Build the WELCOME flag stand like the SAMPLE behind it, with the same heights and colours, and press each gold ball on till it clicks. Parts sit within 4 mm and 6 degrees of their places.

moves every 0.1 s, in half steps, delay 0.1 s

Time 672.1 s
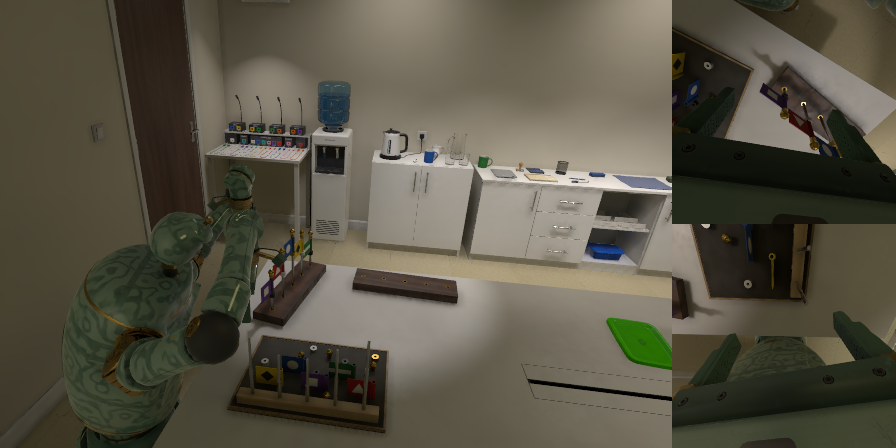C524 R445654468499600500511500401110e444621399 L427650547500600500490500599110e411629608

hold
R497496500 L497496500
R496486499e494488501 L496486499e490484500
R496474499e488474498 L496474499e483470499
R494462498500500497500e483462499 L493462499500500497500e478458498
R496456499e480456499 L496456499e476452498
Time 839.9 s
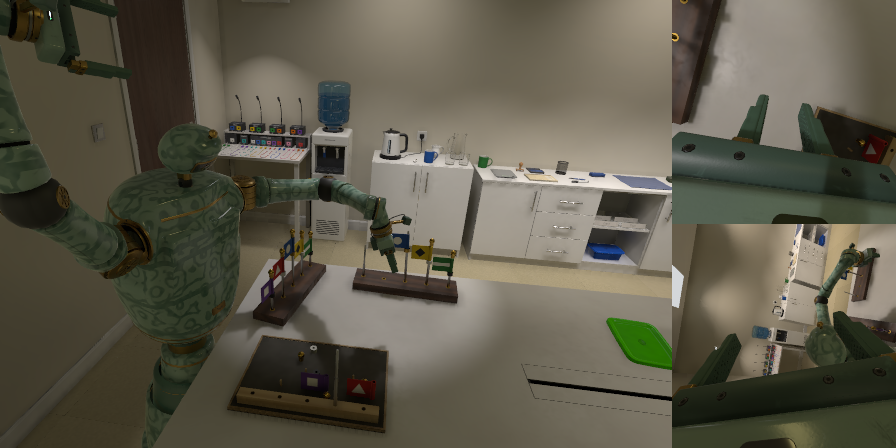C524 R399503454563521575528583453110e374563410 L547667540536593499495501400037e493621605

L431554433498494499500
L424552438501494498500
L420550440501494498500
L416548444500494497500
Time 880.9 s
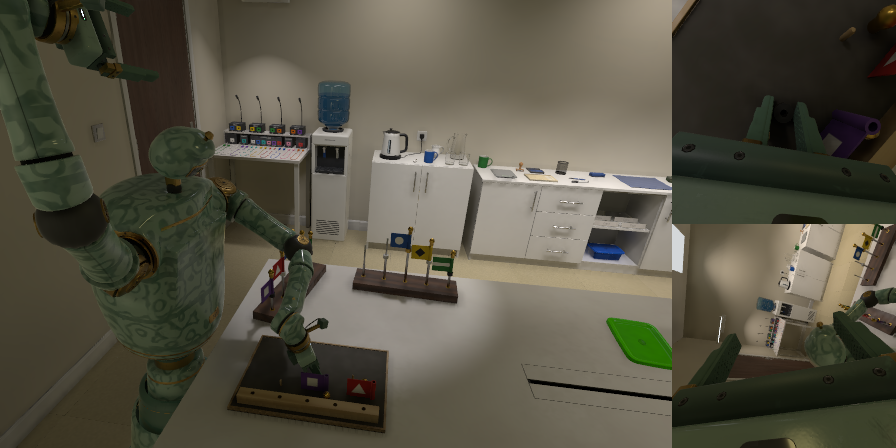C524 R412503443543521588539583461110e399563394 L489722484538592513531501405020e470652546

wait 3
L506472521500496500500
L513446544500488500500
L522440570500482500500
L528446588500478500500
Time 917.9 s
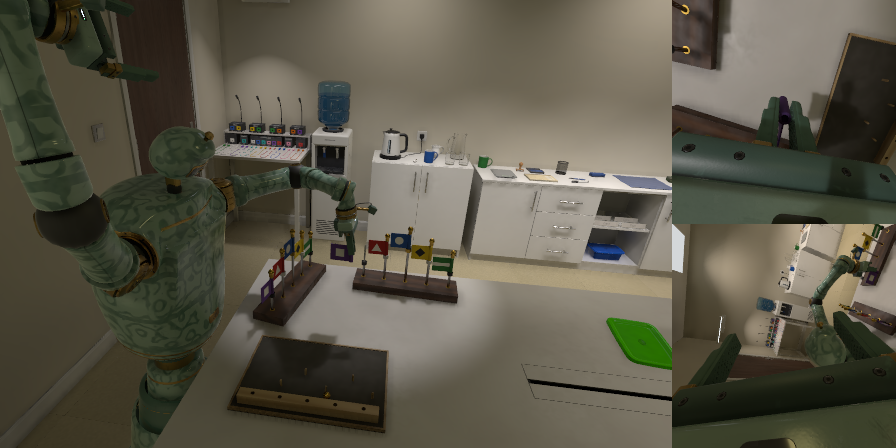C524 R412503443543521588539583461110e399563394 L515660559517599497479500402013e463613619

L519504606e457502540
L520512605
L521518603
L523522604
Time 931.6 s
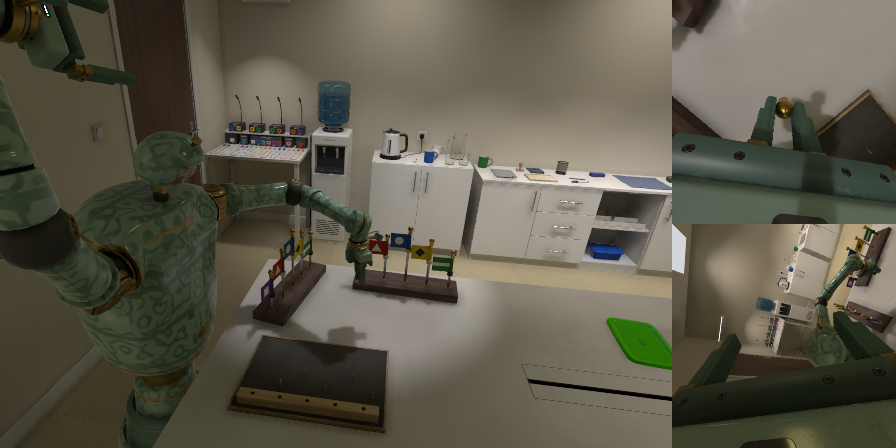C524 R410503427543521588539583461110e396563378 L523686559509600502532499405020e462623600

L494454601502528501500
L496460603500526500500
L498466607500524500500
L499474611500522500500
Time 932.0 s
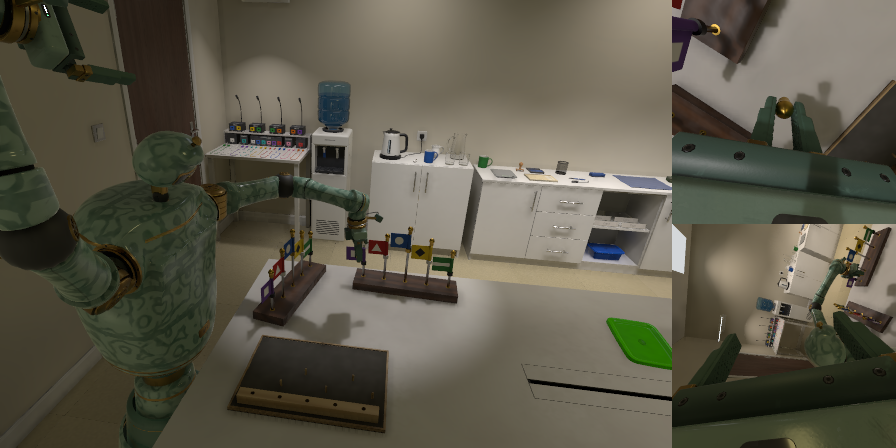C524 R410503427543521588539583461110e396563378 L522677581508600500512499401020e453619610

L501482612503520500500
L505494613503516500500
L508504607501514498500
L510512589500508500500
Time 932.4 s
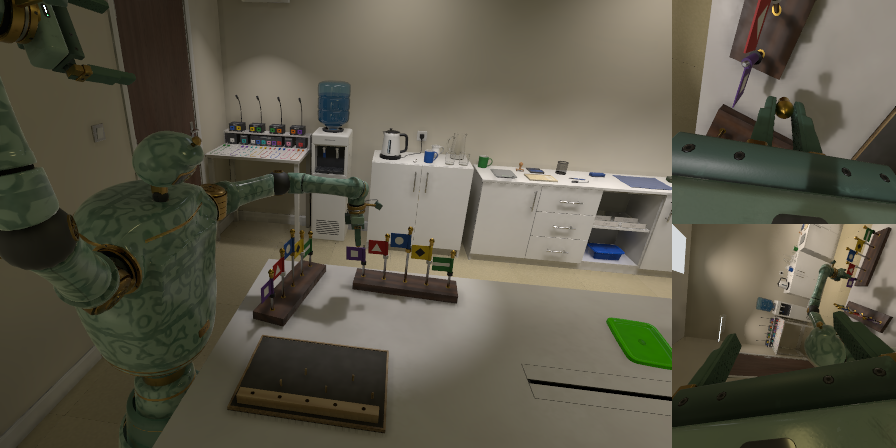C524 R410503427543521588539583461110e396563378 L523674604508600500499500400020e447619614

L509516564
L506510534
L501504511
hold
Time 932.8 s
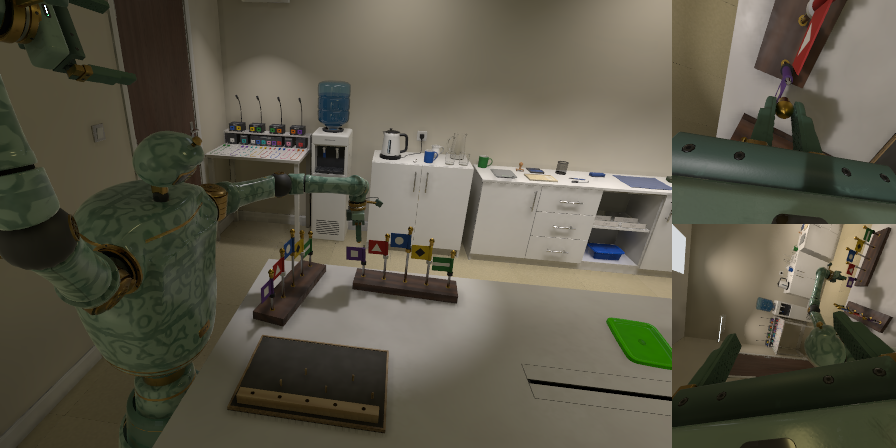C524 R410503427543521588539583461110e396563378 L525676616508600499496499400020e448620613

hold
hold
hold
L518504497
L535508495e537498471
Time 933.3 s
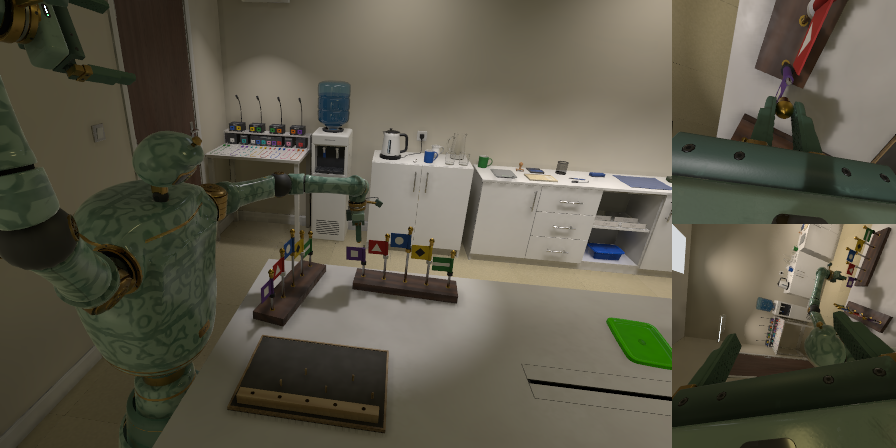C524 R410503427543521588539583461110e396563378 L525676616508600499496500400020e448620614

L532506495
L517502498501502498500
L503504500
L499508502
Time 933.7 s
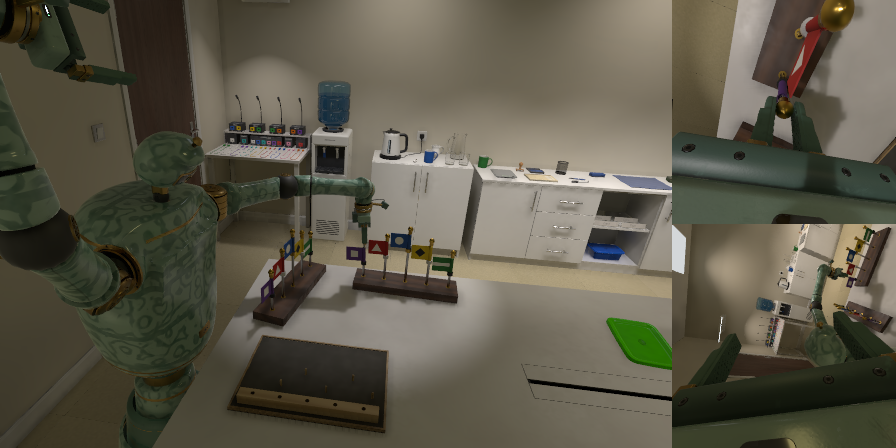C524 R410503427543521588539583461110e396563378 L530678615508600500495500400020e454620609

L500510500
L501510498
hold
hold
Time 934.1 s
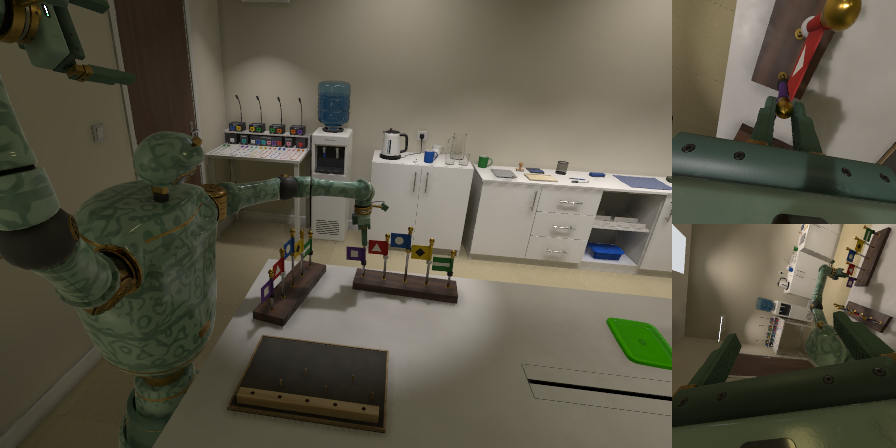C524 R410503427543521588539583461110e396563378 L531680615508600499495500400020e454621609

hold
hold
L500504500
L502510501
L504512501
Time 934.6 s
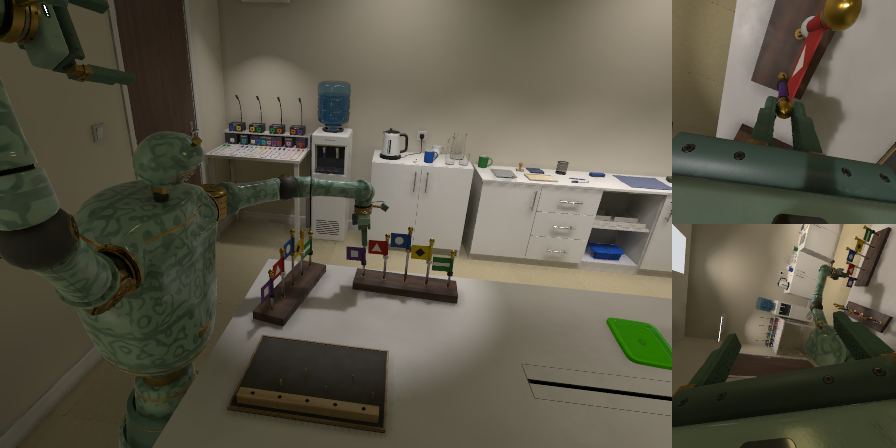C524 R410503427543521588539583461110e396563378 L531680615508600499495500400020e454621608

L504510501
L502514501
L502518501
L502520501
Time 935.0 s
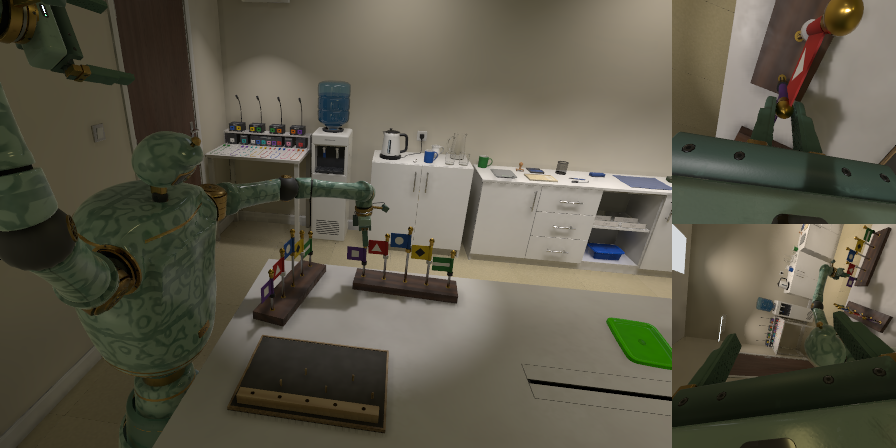C524 R409503426543521588539583461110e396563378 L531681615509600499495500400020e455622607

hold
hold
L500524503
L499528504
hold
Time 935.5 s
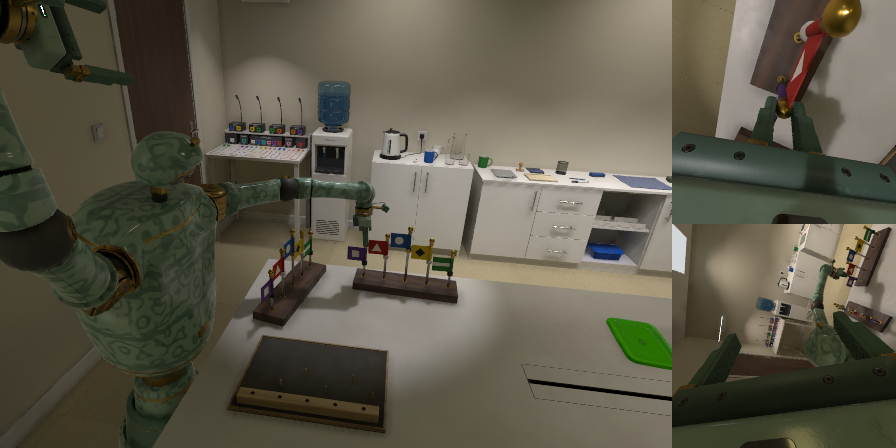C524 R409503426543521588539583461110e396563378 L532681615509600499496500400020e455622607

hold
hold
L500512503501500506500
L497498503501500508500
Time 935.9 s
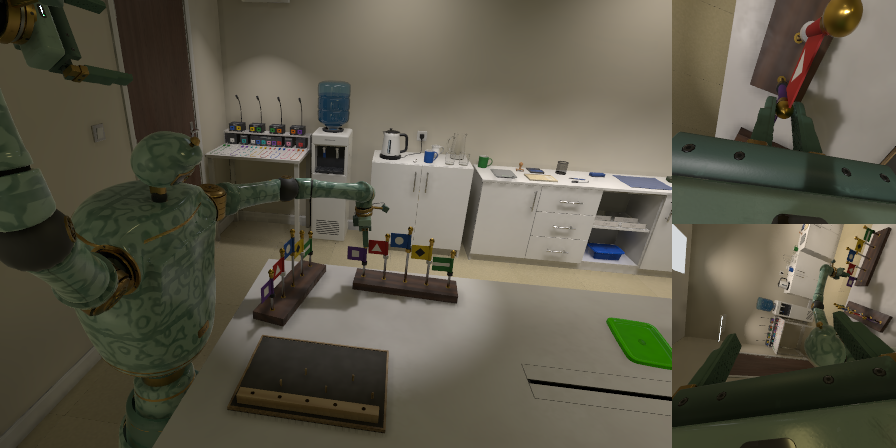C524 R409503426543521588539583461110e396563378 L532682615509600499496500400020e455622607

L499496502501500511500
L497496500501500514500
hold
L498500499
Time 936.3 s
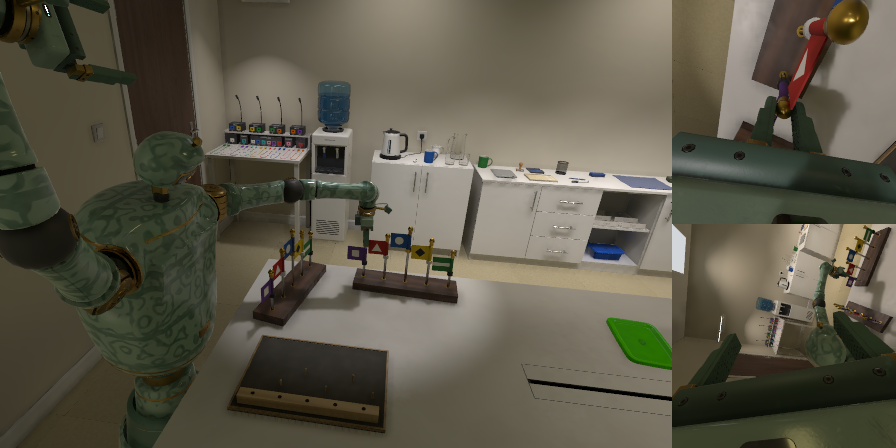C524 R410503427543521588539583461110e396563378 L532681615501600500495500400020e459622603

hold
L499502502500500500517
hold
hold
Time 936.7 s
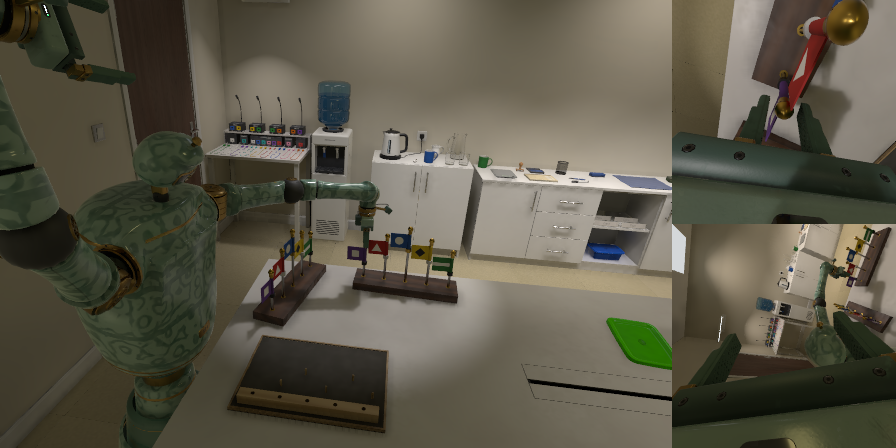C524 R410503427543521588539583461110e396563378 L532682615501600500495500400037e460622602

hold
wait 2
L500468497
L499440492
L501434470
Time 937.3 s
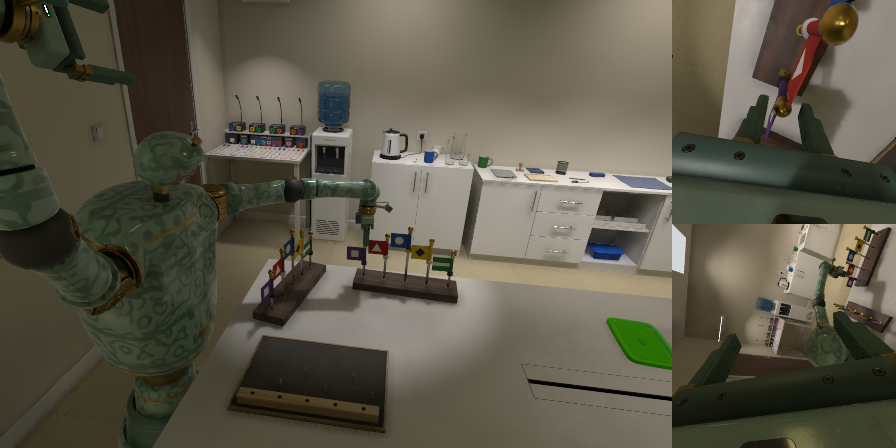C524 R410503427543521588539583461110e396563378 L532677615501600500495500400037e460621603

L505446444
L508476424
L510504412499500502540
L511518405499500502540e517500483
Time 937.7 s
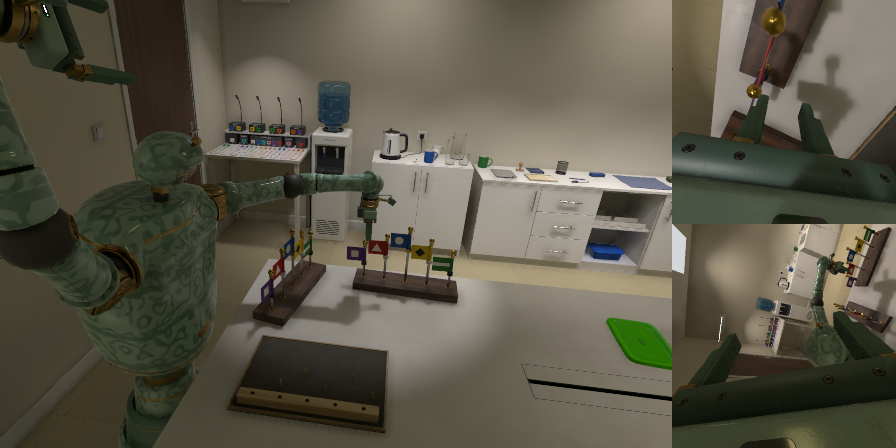C524 R410503427543521588539583461110e396563378 L533669603501600501495501400037e460617603

L511518405500500500540
L511514405500500500535
L510512410
L506510427
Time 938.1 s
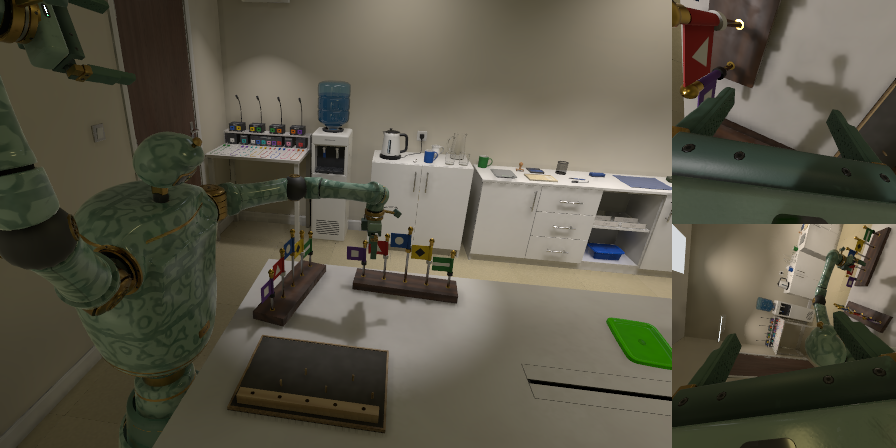C524 R410503427543521588539583461110e396563378 L535673582501600501496501400110e463618599

L504508449
L502504473
hold
hold
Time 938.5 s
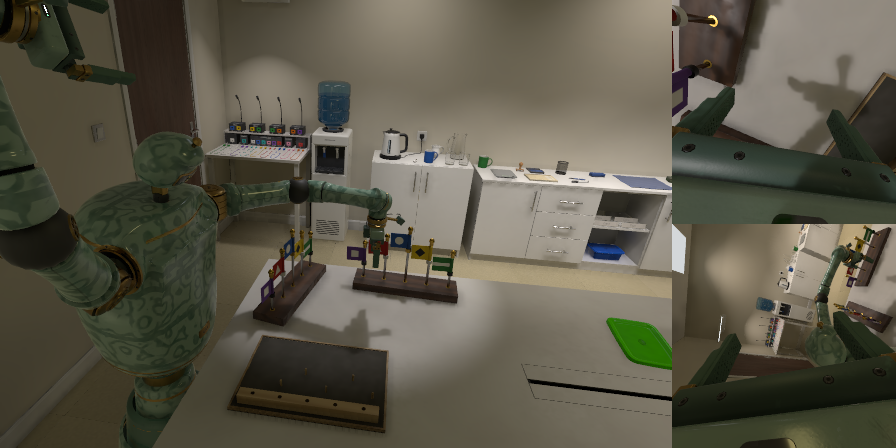C524 R410503427543521588539583461110e396563378 L536674573501600501496501400110e466619594

hold
hold
hold
hold
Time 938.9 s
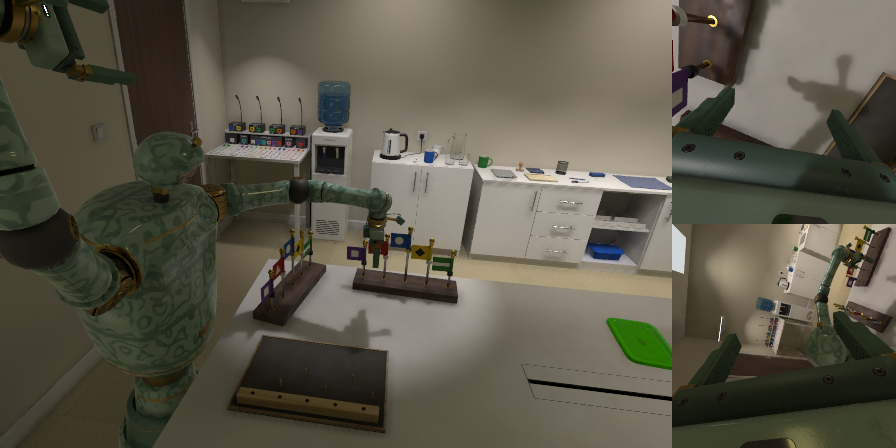C524 R410503427543521588539583461110e396563378 L536674573501600500495500400110e466619594

hold
hold
hold
hold
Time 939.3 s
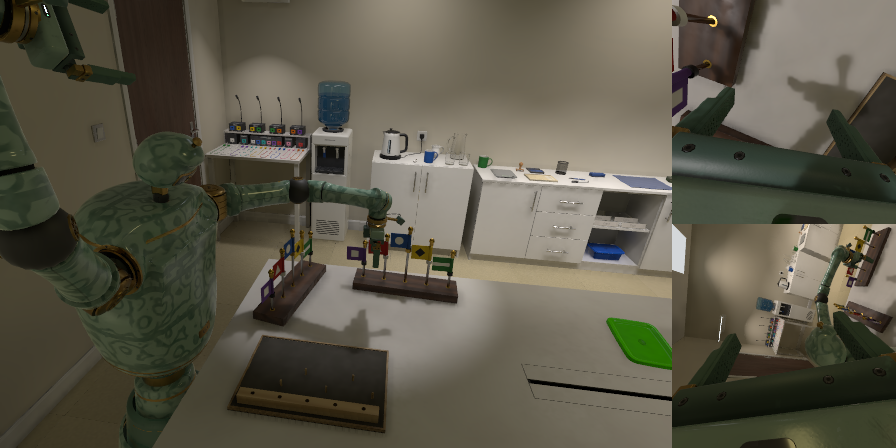C524 R410503427543521588539583461110e396563378 L536674573501600500495500400110e466619594

done
